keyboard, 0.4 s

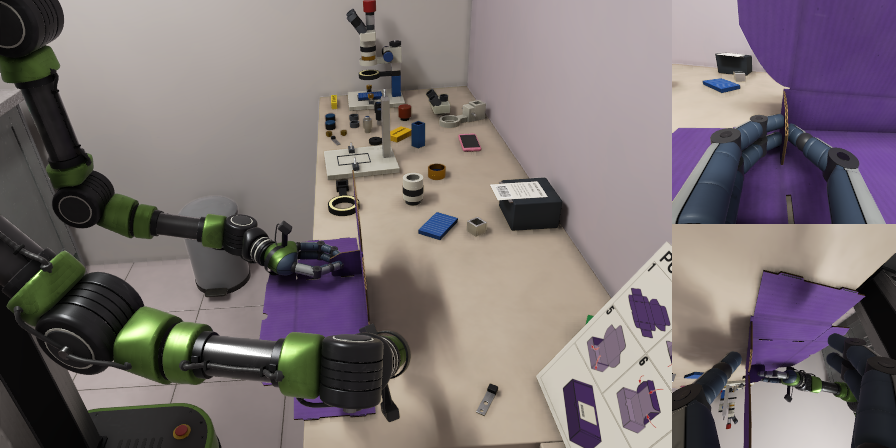R -20 648 605, -29 73 61, -91 -3 -40, 94, tips 0 -56 145, 12 56 147, -12 55 147. L -52 684 928, 99 14 -7, -7 -1 -100, 0, tips 0 8 145, 12 -7 145, -12 -7 147. Base. Camera 1482, -4 53 84, 100 8 0

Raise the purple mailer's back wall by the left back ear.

R> d5 f18 w51 i6 q4 l3 x8 thumb 0 4 1 index 0 -3 0 middle 0 -4 0
